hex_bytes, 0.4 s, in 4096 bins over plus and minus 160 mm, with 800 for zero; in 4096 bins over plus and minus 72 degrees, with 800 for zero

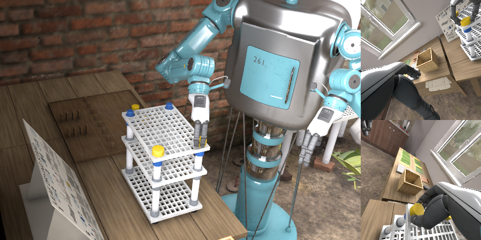R 116 752 1099, 5 100 -7, -9 -7 -99, 26, tips 15 24 124, 21 66 126, 4 65 125. L 430 727 1038, 0 100 0, 58 0 81, 96, tips 15 12 123, 21 -106 124, 4 -106 125. Base. Camera 1037, 4 53 85, 100 -7 0

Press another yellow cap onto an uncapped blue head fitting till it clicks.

7F98058197F87F87FFE1A800800800800800800800800800800800800800800800000800800800800800800800800800800800800
